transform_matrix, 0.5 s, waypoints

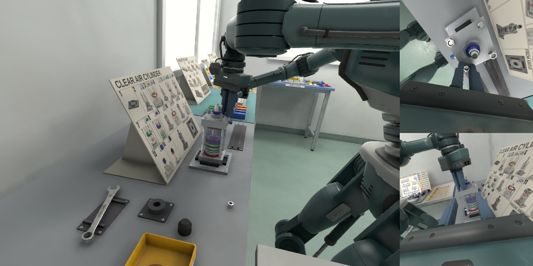R 424 -256 967, 12 99 -1, 99 -12 0, 40. L 418 -91 948, 1 0 -100, 72 -70 1, 12. Base. Camera 376 608 1143, 16 -92 -37, -98 -20 7
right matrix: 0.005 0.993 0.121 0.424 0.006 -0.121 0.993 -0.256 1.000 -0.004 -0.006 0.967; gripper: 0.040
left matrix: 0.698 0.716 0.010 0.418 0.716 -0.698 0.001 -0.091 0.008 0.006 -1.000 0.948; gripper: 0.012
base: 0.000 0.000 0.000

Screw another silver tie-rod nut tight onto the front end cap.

right matrix: 0.004 0.993 0.121 0.424 0.006 -0.121 0.993 -0.256 1.000 -0.004 -0.006 0.967
left matrix: 0.951 -0.309 0.012 0.418 -0.309 -0.951 0.012 -0.092 0.007 -0.015 -1.000 0.948; gripper: 0.000
